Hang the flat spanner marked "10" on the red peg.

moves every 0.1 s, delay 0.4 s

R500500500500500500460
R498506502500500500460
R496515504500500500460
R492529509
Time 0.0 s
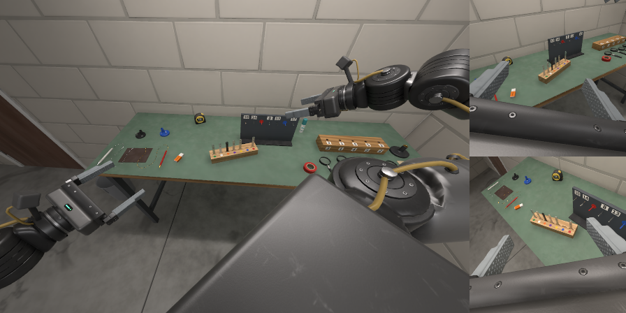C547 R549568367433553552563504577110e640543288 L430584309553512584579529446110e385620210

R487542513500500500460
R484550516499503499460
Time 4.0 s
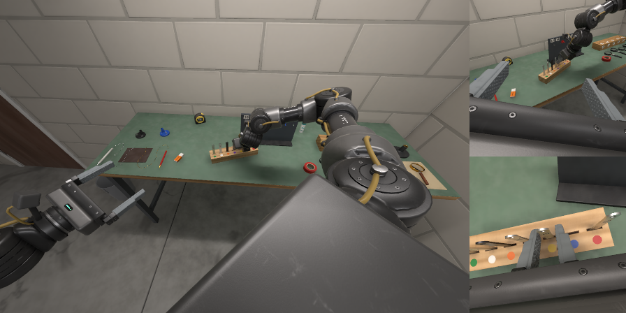C547 R507645404483577561596500527016e578565365 L430584309553512584579529446110e385620210

R500481500
R500473499
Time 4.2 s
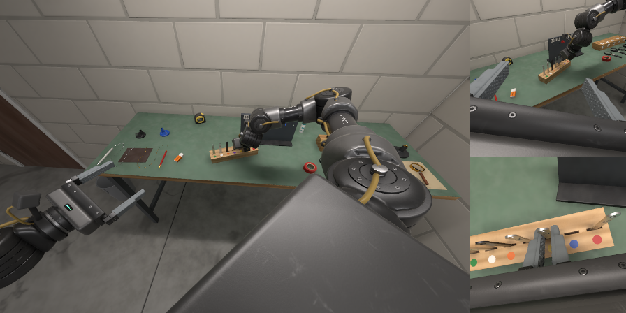C547 R507645404483577561596500527011e578565365 L430584309553512584579529446110e385620210

R500469504
R501469511500502499500
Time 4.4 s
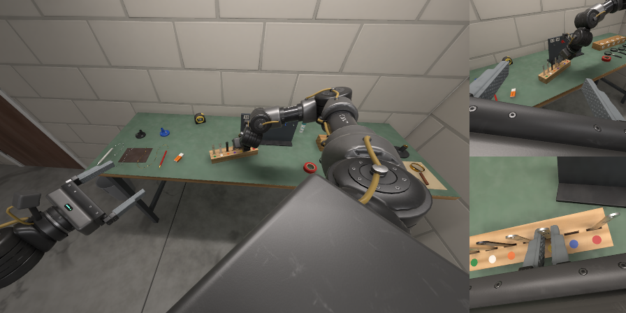C547 R507643404483577561596500527011e578564365 L430584309553512584579529446110e385620210

R512474519500506499500
R527480526500511500500e508485497
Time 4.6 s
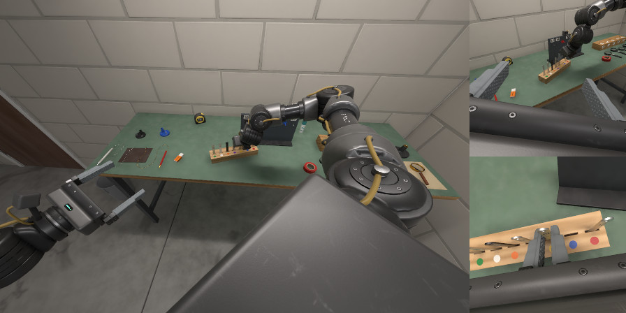C547 R507638403482577561596500527011e579562365 L430584309553512584579529446110e385620210

R541491527500515500500e516492495
R549503524500516500500e519498492
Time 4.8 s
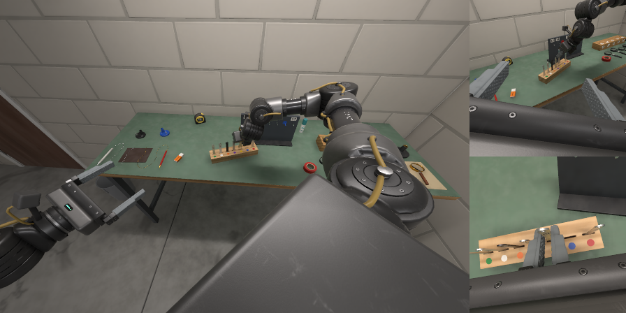C547 R507633405482577561596500527011e579561365 L430584309553512584579529446110e385620210

R548513518500515500500
R541516514500513500500
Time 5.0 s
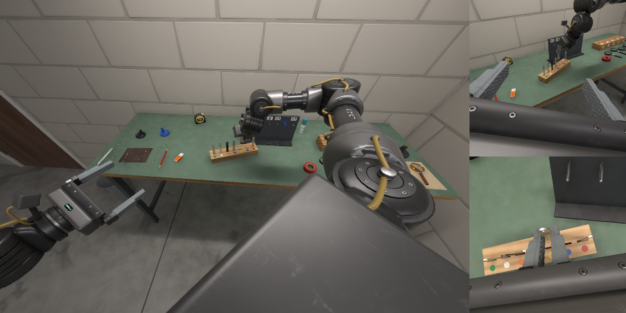C547 R510628409486577562597500522011e579558365 L430584309553512584579529446110e386620210

R530514509500510500500
R521510506500507500500
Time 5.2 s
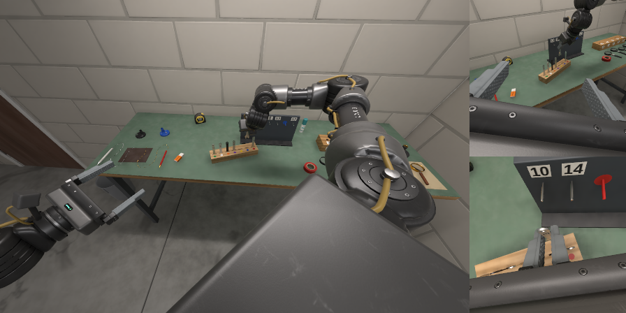C547 R521628415494577563600500509011e584556363 L430584309553512584579529446110e385621210

R513506503
hold
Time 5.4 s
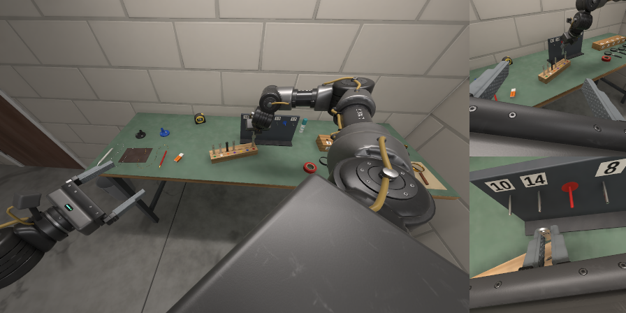C547 R528630418499577563600500501011e586556363 L430584309553512584579529446110e385621210

hold
hold
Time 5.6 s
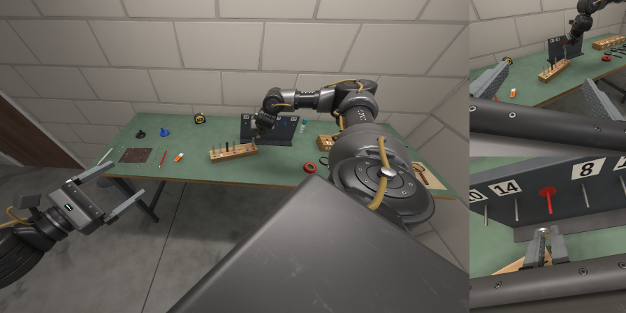C547 R534633420503578563600500495011e588557361 L430584309553512584579529446110e385620210

hold
hold
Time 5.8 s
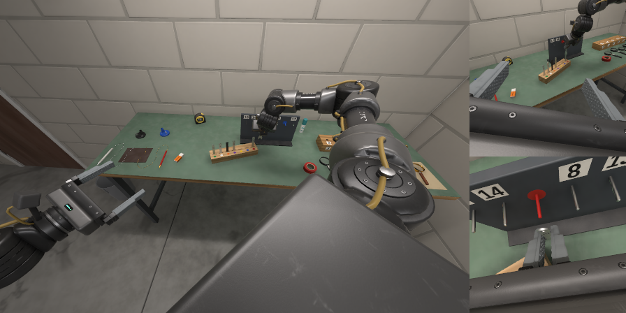C547 R536634420504578563600500493011e589558361 L430584309553512584579529446110e385620210

hold
R500500502
R499500504
R498500505500501500500
R498500505
